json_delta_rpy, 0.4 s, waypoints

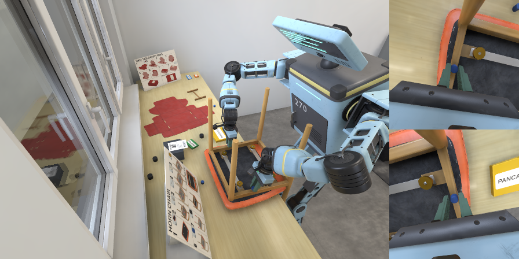R 437 -159 84, 0 0 -100, -1 -100 0, 23. L 435 171 88, 27 -1 -96, 0 -100 1, 17. Base. Camera 807 709 945, -15 -77 -62, -97 24 -6

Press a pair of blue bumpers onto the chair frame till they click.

{"right": {"position": {"x": -0.5, "y": -0.4, "z": -3.0}, "grip": 0.00}, "left": {"position": {"x": -0.8, "y": -0.6, "z": -4.0}, "rotation": {"roll": 0.1, "pitch": 0.1, "yaw": 0.0}, "grip": 0.00}, "base": {"forward": -0.1, "left": 0.0, "turn_left": 0.0}}
